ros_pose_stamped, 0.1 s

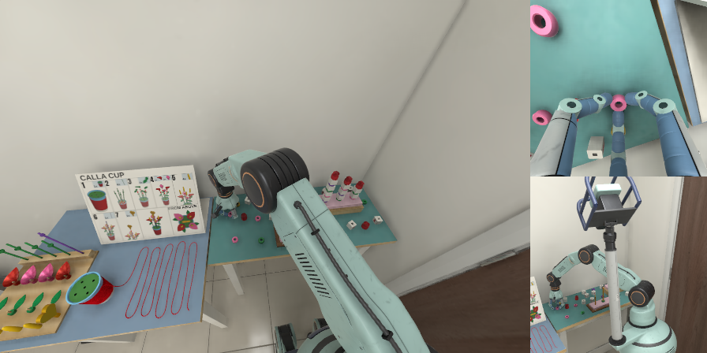R 516 298 816, 0 1 -100, 87 50 1, 22, tips 0 -19 146, 17 10 146, -16 9 146. Base. Camera 53 199 1523, 69 -9 -72, -13 -99 0
pose: {position: {x: 0.5159, y: 0.2982, z: 0.8157}, orientation: {x: 0.500, y: 0.866, z: 0.004, w: 0.000}}
gripper: {position: 0.0215}
thumb: {thumb_x: 0.0000, thumb_y: -0.0190, thumb_z: 0.1459}
index: {index_x: 0.0168, index_y: 0.0096, index_z: 0.1465}
middle: {middle_x: -0.0158, middle_y: 0.0086, middle_z: 0.1462}
base: {forward: 0.0000, left: 0.0000, turn_left: 0.000}

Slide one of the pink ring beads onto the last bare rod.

pose: {position: {x: 0.5159, y: 0.2982, z: 0.8227}, orientation: {x: 0.500, y: 0.866, z: 0.004, w: 0.000}}
gripper: {position: 0.0068}
thumb: {thumb_x: 0.0000, thumb_y: -0.0153, thumb_z: 0.1444}
index: {index_x: 0.0114, index_y: 0.0072, index_z: 0.1447}
middle: {middle_x: -0.0095, middle_y: 0.0052, middle_z: 0.1431}
base: {forward: -0.0002, left: -0.0002, turn_left: 0.000}
